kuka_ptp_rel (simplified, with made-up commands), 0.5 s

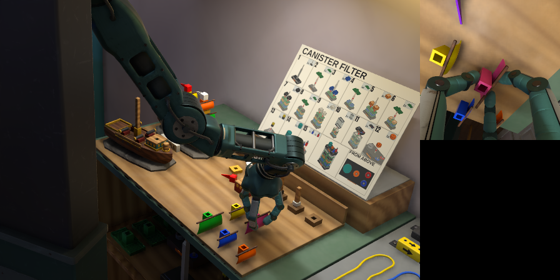R joints 56 25 52 35 -96 60, 353 -286 849, 1 0 -100, -47 -88 0, 30, tips 0 -26 153, 19 11 152, -18 11 152. Torso joints 835. Base. Camera -795 -590 1705, 82 32 -48, 39 -92 6

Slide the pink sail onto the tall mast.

PTP_REL {A1 -11.05, A2 -8.93, A3 27.05, A4 4.52, A5 -8.99, A6 19.14}
GRIP(14.9)
SET_index({index_x 1.4, index_y 0.5, index_z 0.8})
SET_middle({middle_x -1.9, middle_y -0.8, middle_z 0.2})
